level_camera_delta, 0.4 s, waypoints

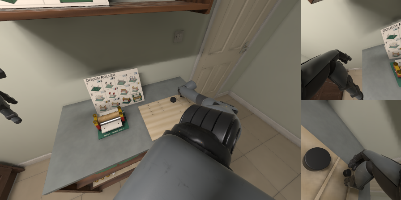R 302 675 702, 24 97 7, -27 0 96, 35, tips 17 21 123, 26 72 125, 6 72 124, -13 40 66. L -476 280 210, 0 100 0, 80 0 -61, 96, tips 17 13 122, 29 -106 123, 6 -107 125, -18 -107 121. Base. Head -53 47. Camera 711, 0 73 68, 100 0 0

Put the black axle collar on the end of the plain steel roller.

R500511501500500500501t500500500i500500500r500500500 L500500500 B500500500
